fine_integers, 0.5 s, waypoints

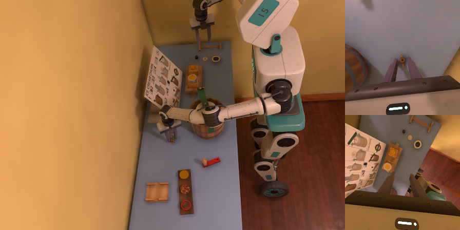R 400 -299 338, 0 0 -100, -97 -25 0, 52. L 612 167 27, 4 2 -100, 90 43 4, 34. Base. Camera 291 1143 1590, 17 -58 -79, -98 -6 -16
40018,-29893,33843,24800,-19250,37,5183,61159,16702,2734,16609,26357,530,3374,0,0,0

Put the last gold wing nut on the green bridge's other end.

40009,-29893,33844,24801,-19250,33,5183,61185,16659,1556,16602,26326,560,0,-1,1,-1
